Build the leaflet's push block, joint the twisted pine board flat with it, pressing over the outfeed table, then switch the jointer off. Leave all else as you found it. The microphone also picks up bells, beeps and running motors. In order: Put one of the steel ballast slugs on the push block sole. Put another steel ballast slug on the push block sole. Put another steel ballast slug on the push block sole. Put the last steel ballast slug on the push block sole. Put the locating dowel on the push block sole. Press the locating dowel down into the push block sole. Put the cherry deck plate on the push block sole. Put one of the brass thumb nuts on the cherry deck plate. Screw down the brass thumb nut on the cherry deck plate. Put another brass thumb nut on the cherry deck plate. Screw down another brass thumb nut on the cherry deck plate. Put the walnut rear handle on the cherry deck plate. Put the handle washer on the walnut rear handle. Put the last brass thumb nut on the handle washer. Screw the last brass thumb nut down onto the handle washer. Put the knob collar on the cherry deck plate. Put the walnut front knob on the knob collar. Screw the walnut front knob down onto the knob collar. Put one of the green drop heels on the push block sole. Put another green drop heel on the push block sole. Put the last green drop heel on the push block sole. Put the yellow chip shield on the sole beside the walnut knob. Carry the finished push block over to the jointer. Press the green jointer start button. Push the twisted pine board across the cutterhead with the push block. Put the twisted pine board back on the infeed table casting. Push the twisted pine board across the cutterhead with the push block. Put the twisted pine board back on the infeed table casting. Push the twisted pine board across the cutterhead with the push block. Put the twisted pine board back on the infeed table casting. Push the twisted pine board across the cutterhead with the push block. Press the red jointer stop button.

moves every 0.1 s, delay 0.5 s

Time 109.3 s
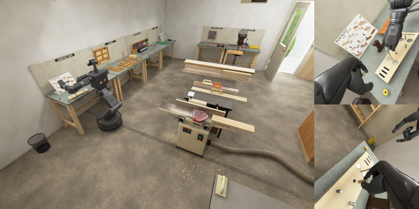C536 R126836823477597510461500408000t518537624i517558625m507545563r490543556l478542551e181786911 L109803774500600500557500418019t515477624i515429625m506457574r490460566l478460559e181762706

hold
R502499502
hold
R501499501
hold
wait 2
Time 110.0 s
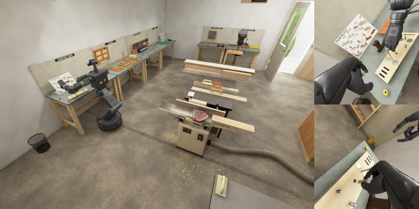C536 R126836823476597510461500408000t517537624i517558625m507545563r490543556l478542551e181787911 L109803774500600500557500418019t515477624i515429625m506457574r490460566l478460559e181762706

R502501500
R503503499
R503505499
R503505499
R503505500
R503504500
R502504500
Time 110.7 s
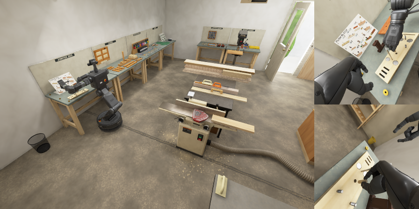C536 R126836823477597510461500408000t517537624i517558625m507545563r490543556l478542551e181787911 L109803774500600500557500418019t515477624i515429625m506457574r490460566l478460559e181762706

R501505500t500516494i502484494
R501505500
R501503501e499498498
R501502501
R500502501
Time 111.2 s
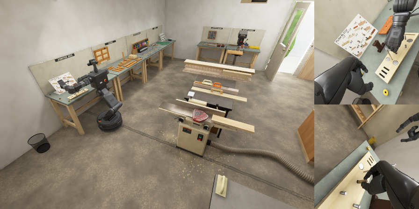C536 R128839822476597510461500408000t517537624i517558625m507545563r490543556l478542551e181788911 L109803774500600500557500418019t515477624i515429625m506457574r490460566l478460559e181762706

R500503501
hold
hold
hold
Rt501508497i501492497
